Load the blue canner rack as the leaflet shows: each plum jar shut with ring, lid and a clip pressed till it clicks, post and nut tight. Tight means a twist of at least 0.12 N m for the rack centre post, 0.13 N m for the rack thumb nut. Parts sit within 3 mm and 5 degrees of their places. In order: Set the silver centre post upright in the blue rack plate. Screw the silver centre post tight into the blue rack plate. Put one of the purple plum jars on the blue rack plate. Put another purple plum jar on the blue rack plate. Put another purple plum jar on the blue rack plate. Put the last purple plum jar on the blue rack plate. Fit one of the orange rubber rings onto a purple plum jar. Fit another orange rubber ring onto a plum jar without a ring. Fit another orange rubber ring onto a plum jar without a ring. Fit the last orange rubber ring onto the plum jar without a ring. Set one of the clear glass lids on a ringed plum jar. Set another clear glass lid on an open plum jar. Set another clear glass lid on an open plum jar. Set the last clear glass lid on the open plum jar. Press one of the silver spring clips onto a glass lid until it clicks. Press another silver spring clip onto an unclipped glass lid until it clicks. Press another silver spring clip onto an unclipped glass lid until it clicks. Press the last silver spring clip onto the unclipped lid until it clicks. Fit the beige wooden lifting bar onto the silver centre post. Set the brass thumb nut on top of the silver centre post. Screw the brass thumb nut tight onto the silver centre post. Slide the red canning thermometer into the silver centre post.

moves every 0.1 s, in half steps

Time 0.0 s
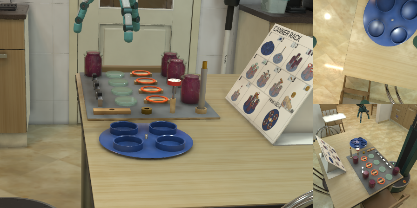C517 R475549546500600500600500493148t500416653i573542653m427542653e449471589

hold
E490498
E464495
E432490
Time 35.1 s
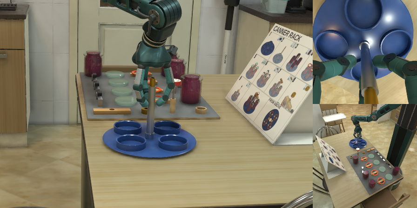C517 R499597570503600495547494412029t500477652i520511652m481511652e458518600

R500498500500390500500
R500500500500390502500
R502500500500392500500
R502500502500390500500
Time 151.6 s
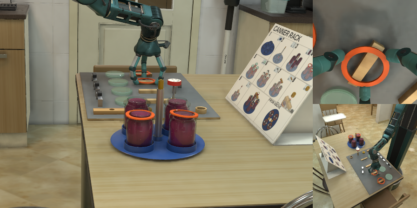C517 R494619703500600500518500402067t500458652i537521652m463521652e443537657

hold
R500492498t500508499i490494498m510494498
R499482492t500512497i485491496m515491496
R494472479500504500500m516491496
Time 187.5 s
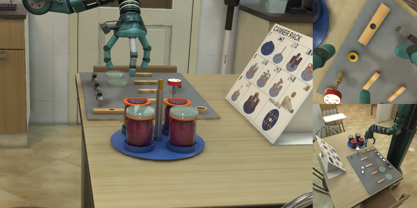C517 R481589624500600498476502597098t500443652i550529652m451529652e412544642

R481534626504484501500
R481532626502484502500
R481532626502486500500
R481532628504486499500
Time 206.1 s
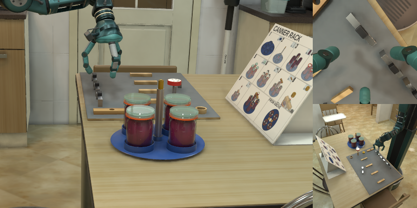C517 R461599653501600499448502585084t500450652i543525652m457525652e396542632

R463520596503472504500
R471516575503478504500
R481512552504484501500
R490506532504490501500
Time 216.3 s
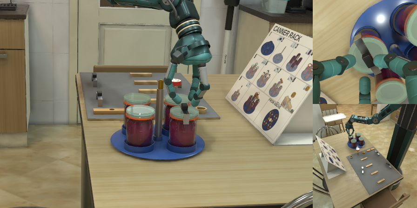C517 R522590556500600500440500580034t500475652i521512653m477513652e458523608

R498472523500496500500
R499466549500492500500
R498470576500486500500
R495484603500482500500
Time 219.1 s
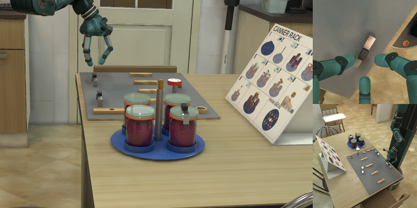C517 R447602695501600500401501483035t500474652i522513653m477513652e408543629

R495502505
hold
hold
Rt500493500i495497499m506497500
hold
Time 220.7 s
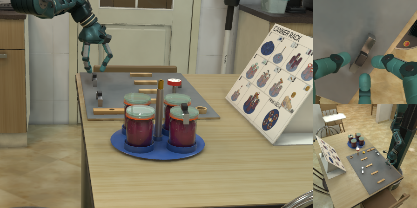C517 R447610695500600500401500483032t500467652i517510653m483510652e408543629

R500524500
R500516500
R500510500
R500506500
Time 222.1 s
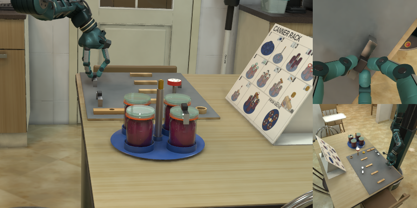C517 R447613695500600500401500483014t500479654i511506654m489506653e408543630

Rt500511497i495497498m505497499
Rt500512497i494496497m506497499
Rt500513496i492495496m507496498
Rt500516493i492495495m508495496
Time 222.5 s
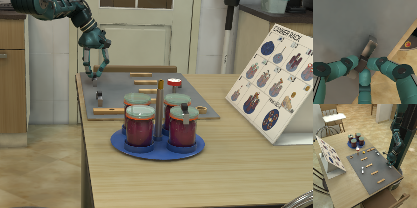C517 R447613695500600500401500483012t500481654i510506653m490506654e408543630

Rt500517492i491495495
R500500500t500517491m507496496
R502488500502502500500
R504476501506504497500
R513470504508512497500
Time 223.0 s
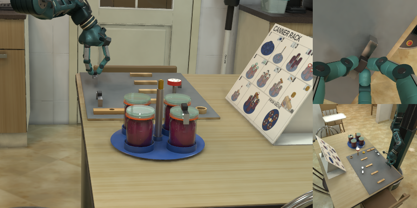C517 R447610695502600503401502485012t500481654i510506653m490506654e408543629

R521472506508520497500
R533482512506530497500
R543492514504540497500
R558496516504552499500
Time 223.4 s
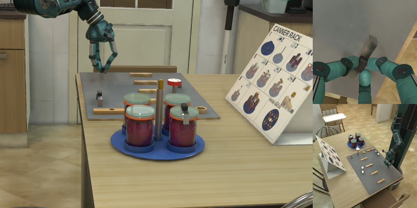C517 R455606697505600506401504511012t500481654i510506653m490506654e409544634

R570498514506560499500
R581496511508570499500
R593494505510578498500
R603492497510586498500
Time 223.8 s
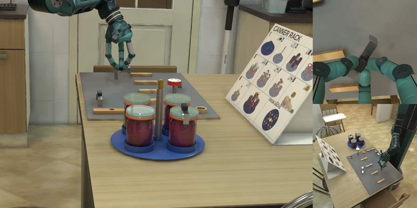C517 R474606699509599510421501561012t500481654i510506653m490506654e416544648

R610490490510592500500
R614486481512594500500
R612482469514594497500
R610478457514594497500
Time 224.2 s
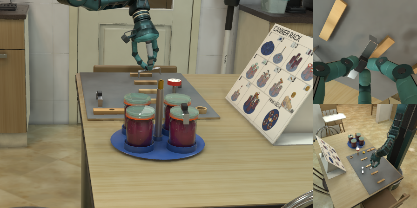C517 R498603694517598511479493598012t500481654i510506653m490506654e433540661

R606476448516594499500
R600480437516592499500
R596484425518592499500
R588488417518592497500
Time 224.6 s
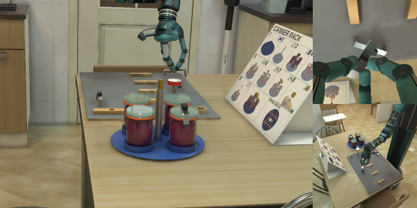C517 R520599679524597509546480586012t500481654i510506653m490506654e453531662

R581492410520592496500
R572496403522592496500
R562496395522592496500
R551496389522592496500
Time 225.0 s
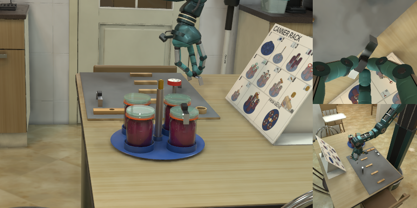C517 R535598658532595505589469533012t500481654i510506653m490506654e468523653

R542494384522592496500
R531492380522592498500
R520488378522590500500
R510482376522590498500
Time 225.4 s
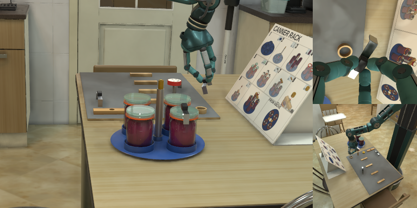C517 R541596632533594497588468465012t500481654i510506653m490506654e474518637

R497476376522590498500
R485468377522592498500
R477458378522592500500
R464450383523592502500
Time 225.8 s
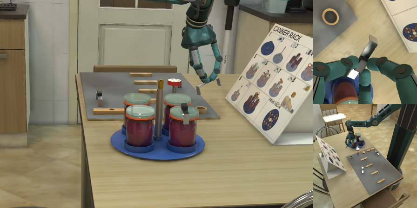C517 R538588605530595491543478413012t500481654i510506653m490506654e469520621

R457444386521590504500
R447448388521592504500
R440450393521592504500
R428452399519592505500
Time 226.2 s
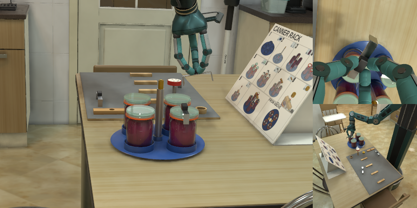C517 R525577581520597490478494403012t500481654i510506653m490506654e458524610

R423450404517594503500
R421452415515592503500
R421456425515586503500
R423478437513578504500
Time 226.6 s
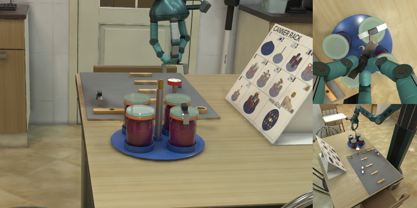C517 R508567563511599491423503437012t500481654i510506653m490506654e447528605

R429504446511570502500
R437532457507562503500
R445554465507552503500
R456560473507542505500
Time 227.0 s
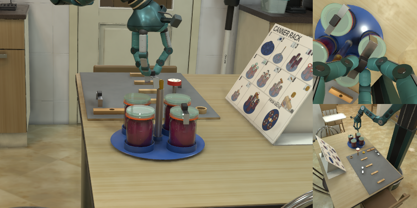C517 R495575554506600494403504476012t500481654i510506653m490506654e438532606

R466556480507532507500
R479540488508520509500
R491522494507510507500
R497506496
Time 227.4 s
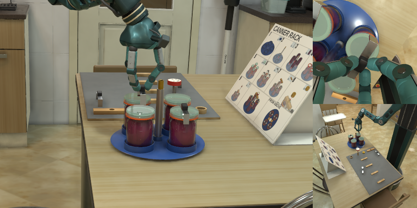C517 R491582552501600500401501489012t500481654i510506653m490506654e437532605

R498502500500500502500
hold
hold
R502514502
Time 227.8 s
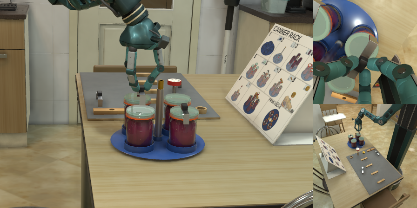C517 R491582552500600500401500489012t500481654i510506653m490506654e437532605

R502530502
R502532502
R500526500
R500522500500502500500
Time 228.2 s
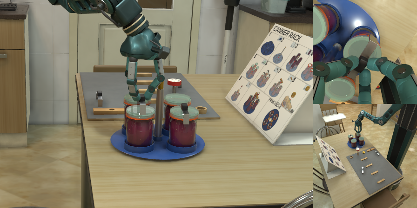C517 R491589552500600500401500489012t500481654i510506653m490506654e437532605

R498522500
R500518500500500500500
R500514500
R500512500
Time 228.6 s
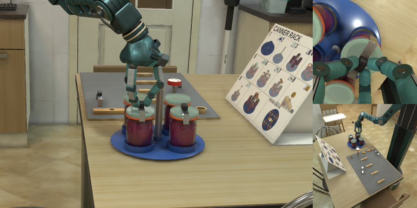C517 R491593552500600500401500489012t500481654i510506653m490506654e437532605

R500510500
R500510500
R500510502
R500512502
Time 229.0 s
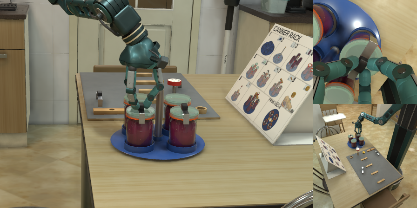C517 R491594552500600500401500489012t500481654i510506653m490506654e437532605

R500514502
R500514502t500504499m506497498
R500512502
R500506502
R500496502t500506498i493496497m504497498
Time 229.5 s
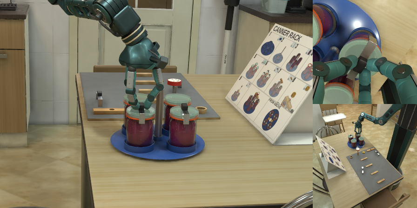C517 R491594552500600500401500489011t500479654i509505652m491505654e437532605

R502488502i494497497
R502480502
R500482502
hold
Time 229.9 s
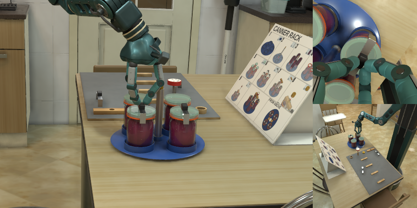C517 R491591552500600500401500489006t500483653i507504652m493504653e437532605

Rt500502500
Rt500501500
hold
hold
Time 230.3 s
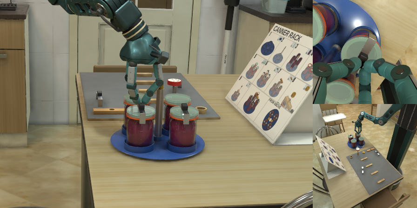C517 R491591552500600500401500489004t500485653i506503651m492504653e437532605

Rt500498499i509505501m492505499
R500500500500502500500t500491499i514508501m487507499
Rt500488500i516509502m486508500
R500496500500498500500t500491501i511506501
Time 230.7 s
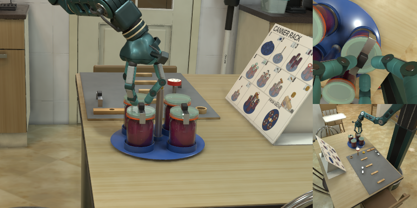C517 R491591552500600500401500490029t500476652i519511652m481511652e437532605

R499484506t500496501
R497470517500498500500
R495462540500496500500
R493458562500492500500t500501500
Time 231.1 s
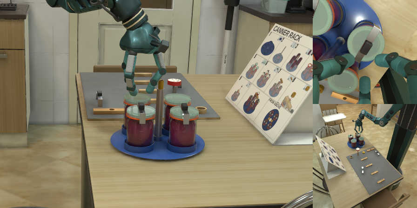C517 R490584558500600500401500487035t500473653i522513653m478513653e436534608

R492472589500488500500
R496488611502486502500
R503504624502484502500
R513512624502484500500
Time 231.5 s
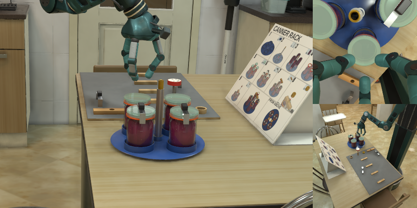C517 R490582582500600500403500476035t500474653i522513653m478513653e430540622

R523516622502482500500
R530518620500482500500
R536518619500484500500
R540516619502484500500
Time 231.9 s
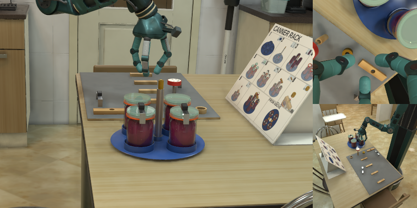C517 R497586608499600499407499464035t500475653i522513653m478513653e425543633

R544516616502484500500
R546516616502484500500
R548518615502482500500
R548518615502482498500
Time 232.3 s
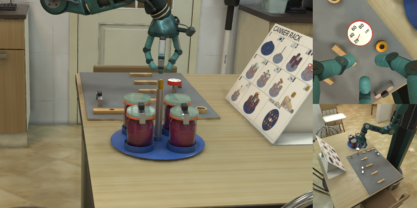C517 R507590633499600499412499453035t500475653i522513653m478513653e428543638

R546522616502484498500
R542526616502484500500
R540526617502484500500
R538528615502484498500
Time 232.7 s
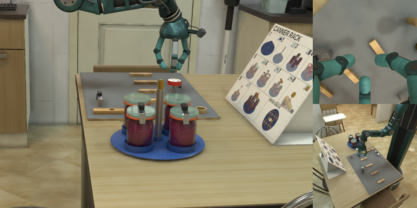C517 R516595658499600499418499442035t500475653i522513653m478513653e435541643

R537528613502484498500
R534526608502484500500
R528522595502486500500
R522518577502490498500
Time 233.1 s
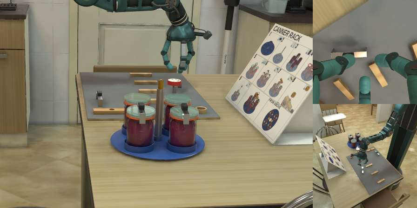C517 R522601680499600499425499434035t500475653i522513653m478513653e445538650

R516512554502494498500
R510508535502496500500
R505504515
hold
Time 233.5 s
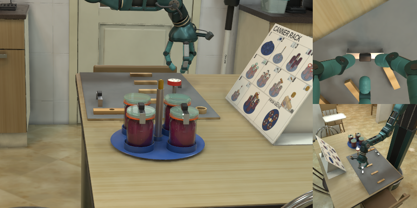C517 R524602687499600500427499432035t500475653i522513653m478513653e449535654

R500500500
hold
Rt500506500i495497500m494504500
hold
hold
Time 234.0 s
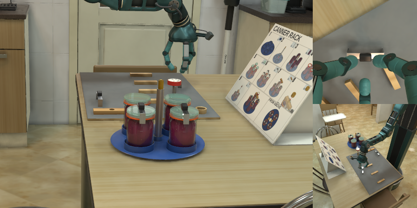C517 R524602687499600500427500432032t500480653i519511653m473516653e449535654

hold
hold
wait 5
R500520498500498500500
R500540498
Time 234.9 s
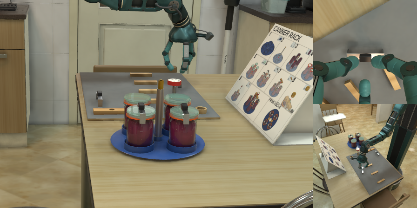C517 R524604687500600500427500431032t500480653i518510652m472516653e449535654

R500542498
R500534500500500498500
R500524500
R500516500
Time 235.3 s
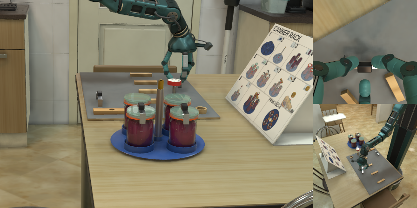C517 R524612686500600500427500431032t500480653i518510652m472516653e451534655

R500510500
hold
R500502500
hold
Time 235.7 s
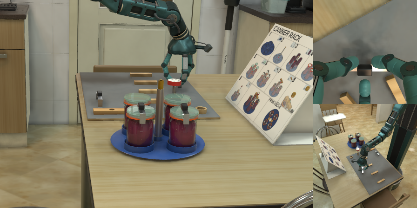C517 R524613686500600500428500431032t500480653i518510652m472516653e451534655

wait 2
Rt500509499i492495500m508495501
Rt500509499
Rt500508500m509495501
Rm510494499
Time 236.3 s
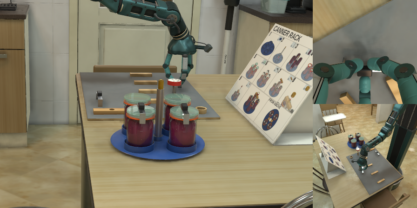C517 R524613686500600500427500431016t500489652i511506653m479512654e451534655

Ri498499500
Rm510494497
Rt500502499i497498499m513492495
Ri496498499m514492494
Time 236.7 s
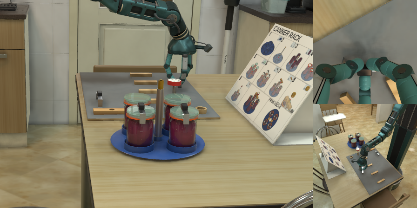C517 R524613686500600500427500431012t500489653i510506653m482510654e451534655

Rt500503498i495497498m515491493
Rt500504497i495497497m516491491
Rt500505497i494497496
hold
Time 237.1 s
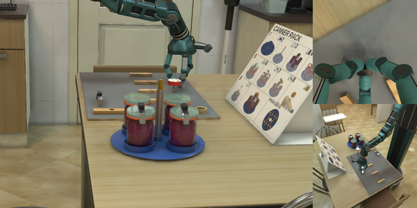C517 R524613686500600500427500431011t500489652i509505653m482510654e451534655

R500498500
R502490498
R504480491
R513474471500496500500
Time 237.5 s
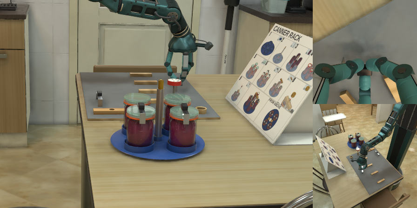C517 R524610685500600500428500431011t500489652i509505652m482510654e451534654

R521472451500494500500
R533480427500492500500
R541490405500490500500
R544494388500488502500
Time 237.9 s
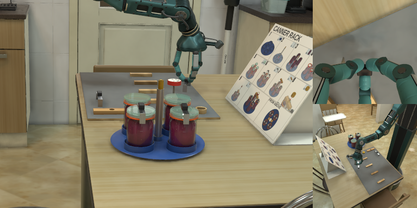C517 R532607668500600500433500426011t500489652i509505652m482510654e455533648

R543490378500486502500
R534484376500486500500
R523480374500486500500
R511474374500486500500
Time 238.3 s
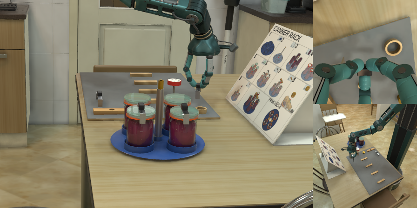C517 R538603641500600501441501420011t500489652i509505652m482510654e465526636

R501466374498486500500
R488458378498486500500
R476450382500488500500
R467442388500488500500
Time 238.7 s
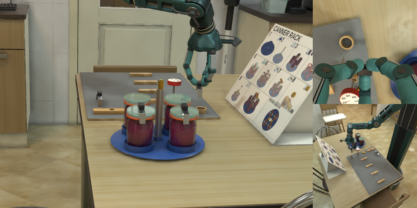C517 R535594615501600501449501414011t500489652i509505652m482510654e465524623

R460436394498488500500
R455442399498488502500
R452456403498490502500
R455474411498490502500
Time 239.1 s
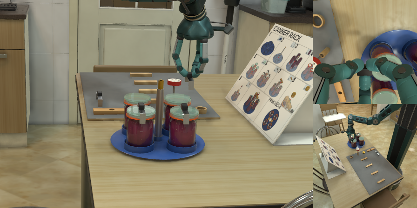C517 R525582593501600500456501410011t500489652i509505652m482510654e461523613

R460492426500492502500
R470500447500494502500
R479502465
R489502484
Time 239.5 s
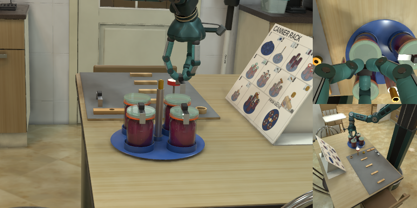C517 R519582582500600501460501408011t500489652i509505652m482510654e460521606

hold
R500500500
hold
R500502500
R498514500
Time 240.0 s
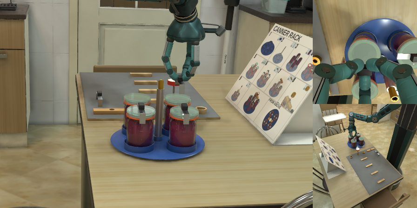C517 R519583582500600500460500408011t500489652i509505652m482510654e460520606

R496526501
R496530501
R498526500498498500500
R500524500
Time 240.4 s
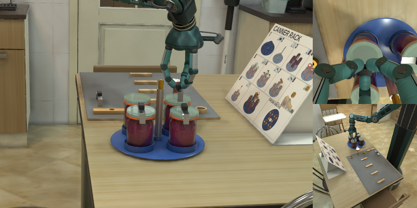C517 R519588582500600500460500408011t500489652i509505652m482510654e460520606

R500520502500500500500
R500516500
R500514500
R500512500
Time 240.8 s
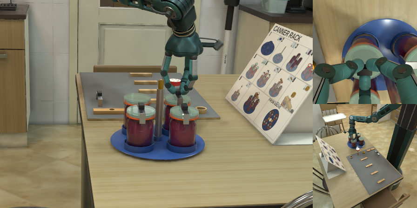C517 R519592582500600500460500408011t500489652i509505652m482510654e461519605

R500510500
R500510500
R500510500
R500512500
